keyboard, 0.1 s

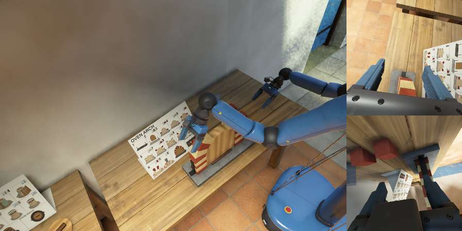R 376 1031 946, -70 62 -35, 43 -3 -90, 78. L -67 805 536, -46 83 -32, -56 0 83, 78. Base. Camera 1194, -12 74 66, 99 16 0

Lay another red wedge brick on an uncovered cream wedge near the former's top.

R> d13 f11 w12 e1 j1
